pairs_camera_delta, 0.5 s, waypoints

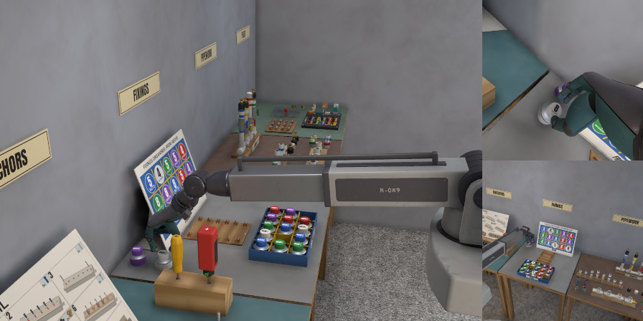R -228 250 1475, 1 93 37, -99 -4 14, 36, tips 15 22 122, 24 73 123, 6 73 123, -9 32 78, -18 33 70. Base. Camera 1639, -1 -93 -36

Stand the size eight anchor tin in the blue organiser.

position x=-1 y=+20 z=+8 grip=-13 thumb thumb_x=+0 thumb_y=+6 thumb_z=+0 index index_x=+0 index_y=-8 index_z=+0 middle middle_x=+0 middle_y=-7 middle_z=+0 ring ring_x=+0 ring_y=+0 ring_z=-1 little little_x=+1 little_y=+0 little_z=+0 | base forward=+0 left=+0 turn_left=+0.0
